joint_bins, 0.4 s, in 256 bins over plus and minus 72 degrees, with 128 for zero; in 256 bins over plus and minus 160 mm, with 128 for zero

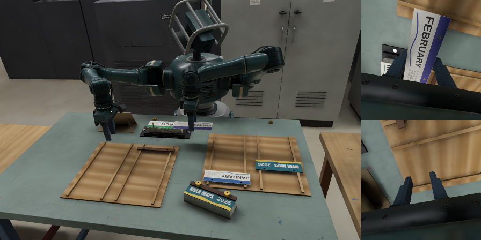R joints 121 54 -107 95 -72 96 -51, 468 -294 95, 2 0 -100, 100 2 2, 36. L joints 127 20 -105 106 -56 80 -11, 367 26 98, 0 -1 -100, 100 1 0, 55. Torso joints 250. Base. Camera 1318 209 696, -84 -21 -51, -20 98 -7

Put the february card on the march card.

128 128 128 128 128 128 128 84 131 105 135 123 134 123 145 114 129 128 128 128
